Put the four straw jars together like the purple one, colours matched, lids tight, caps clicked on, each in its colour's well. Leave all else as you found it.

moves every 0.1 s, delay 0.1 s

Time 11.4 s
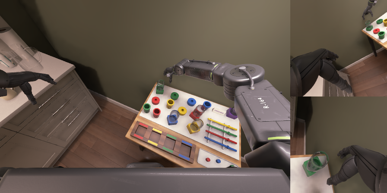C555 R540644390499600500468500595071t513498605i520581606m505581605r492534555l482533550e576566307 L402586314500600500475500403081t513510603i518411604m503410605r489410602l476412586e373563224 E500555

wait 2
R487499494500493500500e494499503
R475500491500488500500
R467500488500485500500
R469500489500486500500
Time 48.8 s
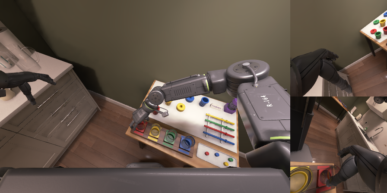C555 R495642303500600501415501447077t513495604i520584605m505584605r492533556l482533550e577562309 L402586313500600500475500403081t513510603i518411604m503410605r489410602l476412586e374563223 E500555

hold
hold
R503502506499500500500
hold
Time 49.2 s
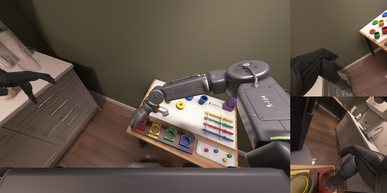C555 R495643304500600500415500447077t513495604i520584605m505584605r492533556l482533550e577563307 L403586314500600499475499403081t513510603i518411604m503410605r489410602l476412586e373562223 E500555

hold
hold
hold
hold
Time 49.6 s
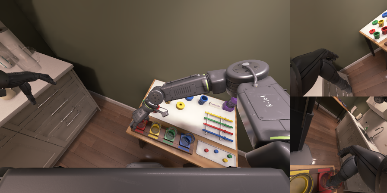C555 R495642304501600501415501447077t513495604i520584605m505584605r492533556l482533550e577563309 L402586314500600500475500403081t513510603i518411604m503410605r489410602l476412586e374563224 E500555

hold
hold
hold
hold
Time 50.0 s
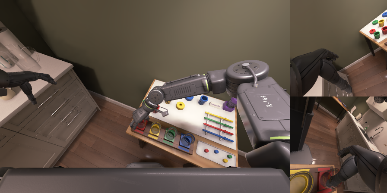C555 R495642304501600500415501447077t513495604i520584605m505584605r492533556l482533550e577563307 L402586314500600499475499403081t513510603i518411604m503410605r489410602l476412586e373563223 E500555

R505487503500502500500t500505500i500495500m500496500 L501502501500508500500
R511479511500505500500 L501507507500518500500
R523482526500509500500m500496500 L502512513500530500500
R534495538500513500500t500504501 L502516516500539500500
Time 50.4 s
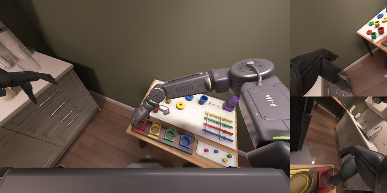C555 R496640306501600500414501449070t513498605i520580606m505582605r492533556l482533550e578561308 L403587315500600499468499405081t513510603i518411604m503410605r489410602l476412586e373562225 E500555

R542508546500516501500t500516501i499493501m500492500r500501498l500500499e530505486 L501518518501545500500
R546516550500518500500t500501500i499500500m500498500r500501500l500500501 L501518518501547500500
R547518552500519500500t500497499i500501500 L501518519501548500500
R547519552500520500500r500500501l500500501 L501518518501546500500
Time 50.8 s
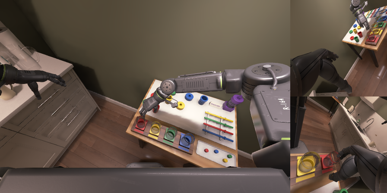C555 R508641320500600500406500465057t513507605i519576606m505576605r492534555l482533550e587561304 L403593321500600499426499433081t513510603i518411604m503410605r489410602l476412586e372557233 E500555

R547520552501520500500 L501515515501539500500e506463546
R548521552501520500500m500501500 L501511512501531500500
R548520552501519500500 L500506507501519500500
R547520551501519500500e498516497 L500502503501510501500
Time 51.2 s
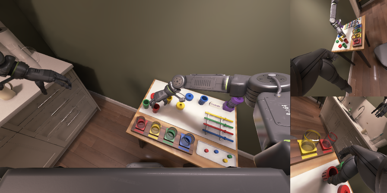C555 R520646335500600500402500483066t512500604i520579606m505578605r492534556l482533550e592567300 L403598325500600499406500465081t513510603i518411604m503410605r489410602l476412586e372546246 E500555

R546519551501517500500
R544519549501515500500
R537516542501511500500
R530513532501507500500
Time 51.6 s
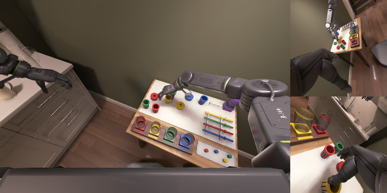C555 R534652351500600500400500501066t513500604i520579606m505579605r492534556l482533550e591572299 L402598326499600500404499473081t513510603i518411604m503410605r489410602l476412586e373544250 E500555

R518508520
hold
R503500503
hold
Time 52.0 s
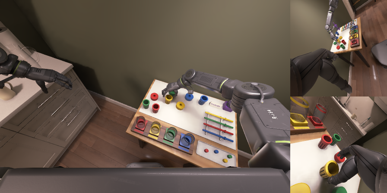C555 R542656360499600500400499507066t513500604i520579606m505579605r492534556l482533550e587576299 L402598326499600500404499473081t513510603i518411604m503410605r489410602l476412586e373544249 E500555

hold
hold
R501507499t500504500i500499500m500497500
R502514499500501499500t500506500i500497500m500495500
R501518499t500506500
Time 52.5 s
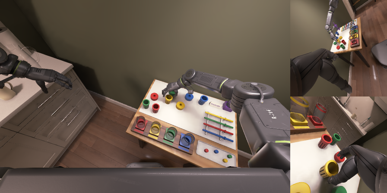C555 R542656360500600500400500507065t513500604i520578606m505578605r492534556l482533550e586577300 L402598326499600500404499473081t513510603i518411604m503410605r489410602l476412586e373544250 E500555

R501516499t500506500i500496500m500495500
R501511499500500500500t500505500i500497500m500495500
Rt500505500i500496500m500495500
Rt500505500i500497500m500495500
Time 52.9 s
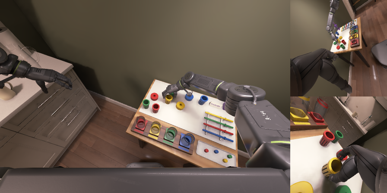C555 R542661360500600500400500508053t513508604i520574606m505572605r492534556l482533550e583580299 L402598326499600500404499473081t513510603i518411604m503410605r489410602l476412586e373544250 E500555

Rt500505500i500496500m500495500
Rt500499500i500496500m500499500
Rt500499500i500496500
Ri500496500
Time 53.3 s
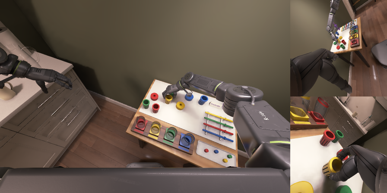C555 R542662360500600500400500508047t513510604i520570606m505569606r492534556l482533550e583581300 L402598326499600500404499473081t513510603i518411604m503410605r489410602l476412586e373544250 E500555

Ri500495500
Rt500501500i500500499
Rt500510499i500497499m500495499r500500499l500500499
R501497498t501520498i499493499m500491498r500500497l501500498
R500487498t502524496i499489499m500489497
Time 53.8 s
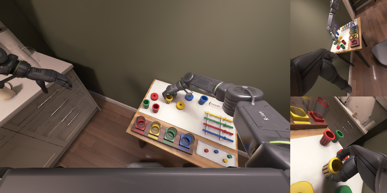C555 R542662360500600500400500508046t513509604i520568605m505568605r492534556l482533550e583581300 L402598326499600500404499473081t513510603i518411604m503410605r489410602l476412586e373544250 E500555

R499474497m500489497l501500498
R495459489500498500500t502523495i499487498m500487497r500500498l501500498e526470499
R491450479500497500500r500500498e533461496
R485452464500496500500r500500498l500500498e536460492
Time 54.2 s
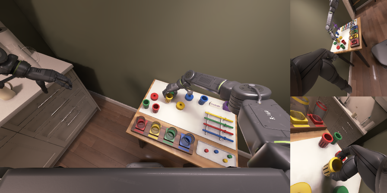C555 R542658360500600500400500508043t513512604i520567605m505567605r492534553l483533548e587577299 L402598326499600500404499473081t513510603i518411604m503410605r489410602l476412586e373544250 E500555

R479459451500495501500r500500498l500500498e534464488 L501499498
R475467442499495501500e530469486
R472471438499494501500r500500498l500500498e523471489
R471474437499494500500
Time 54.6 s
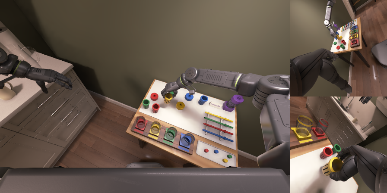C555 R536643348501600501400501503043t513512604i521567605m505567605r492534550l483533545e598565296 L402598326499600500404499473081t513510603i518411604m503410605r489410602l476412586e373544250 E500555

R471475436499494500500
R471475436499494500500r500501498l500501499
R471475436499494501500e505474498
R471475436499494501500
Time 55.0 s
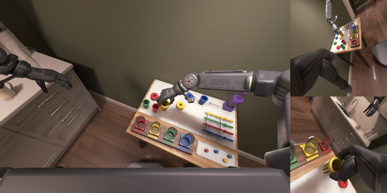C555 R527635329501600501400501497043t513512604i521567605m505567605r492534549l482533544e603556294 L402598326499600500404499473081t513510603i518411604m503410605r489410602l476412586e373544250 E500555

R472477438499495501500
R476487446e496488504
R482498458499497500500r499501499l500501499e496502505
R489504473
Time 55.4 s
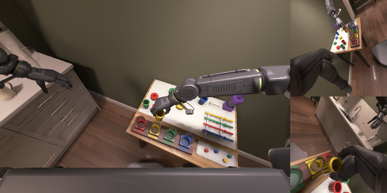C555 R519629312501600501400501492043t513512604i521567605m505567605r492535548l482534543e603548294 L402598326499600500404499473081t513510603i518411604m503410605r489410602l476412586e373544250 E500555

hold
hold
R500500497500500501500
hold
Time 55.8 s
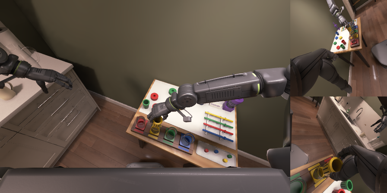C555 R516629304501600500400501490043t513512604i521567605m505567605r491535547l482535543e602550295 L402599326499600500404499473081t513510603i518411604m503410605r489410602l476412586e373544250 E500555

hold
R500503499500500499500
R500508500499500498500
R501517500
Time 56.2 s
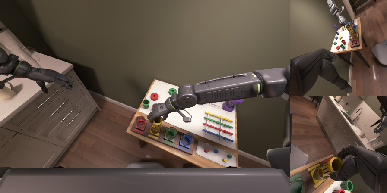C555 R515629304500600500400500490043t513512604i521567605m505567605r491535547l482535543e602550295 L402599326499600500404499473081t513510603i518411604m503410605r489410602l476412586e373544250 E500555

R501525499
R501532499
R501535498
R501535499
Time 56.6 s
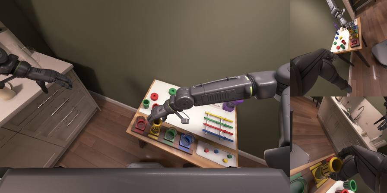C555 R515636304502600499400502490043t513512604i521567605m505567605r491535547l482535543e600554296 L402599326499600500404499473081t513510603i518411604m503410605r489410602l476412586e373544250 E500555

R501530499
R501521499
hold
hold
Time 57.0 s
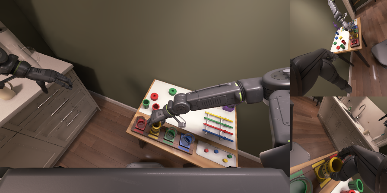C555 R515646304502600499401502490043t513512604i521567605m505567605r491535547l482535543e598560297 L402599326499600500404499473081t513510603i518411604m503410605r489410602l476412586e373544250 E500555

hold
hold
R501500499500499500500t501512499i499494500m500494499
Rt500501500i500499500m500499500
Rt500499500i500501500m500501500e501506498
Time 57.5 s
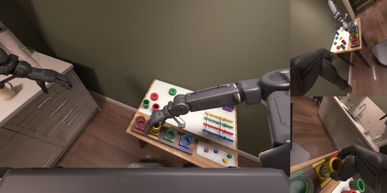C555 R515647304502600499401502490043t513511604i521567605m505567605r491535547l482535543e598561298 L402599326499600500404499473081t513510603i518411604m503410605r489410602l476412586e373544250 E500555

Rt500499500i500502500m500502500
Rt500499500i500502500m500502500
R501498498t500498500i500503500m500503500
R501488499t500492500i500508500m500508500r500500502l500500502
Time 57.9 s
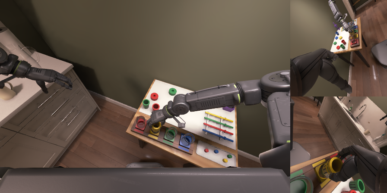C555 R515647304502600499401502489048t513509605i521569605m506569605r491535547l482535543e598562297 L402598326499600500404499473081t513510603i518411604m503410605r489410602l476412586e373544250 E500555

R501479504t500491500i500509500m500509500r500499503l500499503
R503483522501498501500i499507500r500498506l501498505
R504495541501495501500r500499505l500499503
R505510557500493501500r500500503
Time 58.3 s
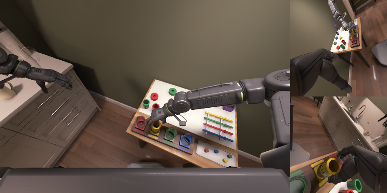C555 R516643305502600499401502489062t513502605i521577605m506577605r491535549l482534545e599560296 L402598326499600500404499473081t513510603i518411604m503410605r489410602l476412586e373544250 E500555

R506518566500491501500r500500502l500500501
R506522569500490502500r500500502l501500501
R506523568501490502500
R505526555501492502500r500500502l500500501
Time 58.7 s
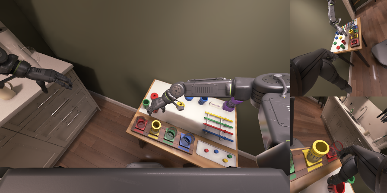C555 R517646322502600499402502482066t513500605i520578605m506579605r491534553l481533547e594567299 L402598326499600500404499473081t513510603i518411604m503410605r489410602l476412586e373544250 E500555

R504527540l500500501e466527508
R503521523l500500501e476518505
R502513511501499500500e485508504
Rl501500501e493503502
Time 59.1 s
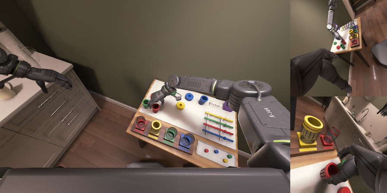C555 R518655340500600499404499474067t513500605i520578605m506579605r491534556l482533549e584576301 L402598326499600500404499473081t513510603i518411604m503410605r489410602l476412586e373544249 E500555

hold
hold
hold
R501506499501500500500t500502500i500497500m500497500
R501512499t500505500i500495500m500495500
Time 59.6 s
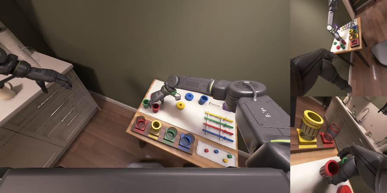C555 R518656341500600500404500473067t513500605i520578605m506579605r491534556l482533550e582577301 L402598326499600500404499473081t513510603i518411604m503410605r489410602l476412586e373544250 E500555

R501516499
R501516499t500505500i500495500m500495500
R501511499t500504500i500495500m500495500
Rt500504500i500495500m500495500
